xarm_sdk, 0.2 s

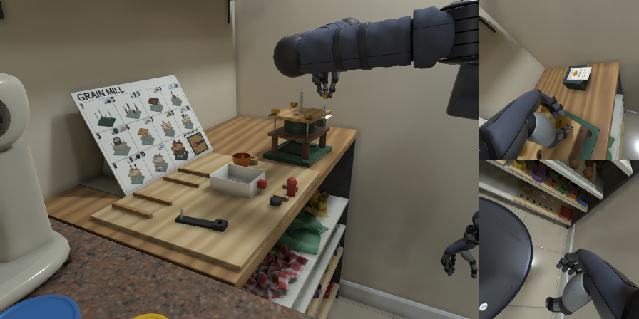R 96 -290 488, -37 0 -93, 93 0 -37, 60, tips 15 9 125, 21 84 126, 4 85 125, -12 85 122, -28 87 109. L 530 -17 1110, 0 0 -100, -94 34 0, 19, tips 16 -30 124, 24 -62 125, 7 -65 125, -10 -43 55, -22 -42 51. Camera -155 956 1308, 71 -61 -35, -65 -76 -1
right.set_servo_cartesian([95.7, -290.4, 487.5, -158.2, -0.1, 89.9])
right.set_gripper_position(534)
right.move_thumb(15.0, 9.2, 124.5)
right.move_index(21.0, 84.4, 125.7)
right.move_middle(4.1, 84.7, 125.4)
right.move_ring(-12.4, 84.9, 121.7)
right.move_little(-27.5, 86.7, 109.4)
left.set_servo_cartesian([529.9, -16.8, 1109.6, -179.9, 0.3, -110.2])
left.set_gripper_position(167)
left.move_thumb(15.8, -29.7, 124.2)
left.move_index(24.2, -62.4, 125.2)
left.move_middle(6.8, -64.6, 125.0)
left.move_ring(-10.1, -43.4, 55.4)
left.move_little(-22.0, -42.1, 50.5)

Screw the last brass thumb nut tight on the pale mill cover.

right.set_servo_cartesian([95.8, -290.3, 487.6, -158.2, -0.1, 89.9])
right.set_gripper_position(532)
right.move_thumb(15.2, 9.0, 124.5)
right.move_index(21.0, 83.7, 125.6)
right.move_middle(4.0, 84.2, 125.4)
right.move_ring(-12.5, 85.4, 121.7)
right.move_little(-27.5, 86.5, 109.4)
left.set_servo_cartesian([528.2, -16.1, 1093.5, -180.0, 0.6, -109.9])
left.set_gripper_position(34)
left.move_thumb(17.6, -45.9, 119.2)
left.move_index(22.7, -55.6, 123.0)
left.move_middle(5.9, -55.9, 122.1)
left.move_ring(-10.2, -43.7, 55.3)
left.move_little(-21.5, -41.7, 51.0)
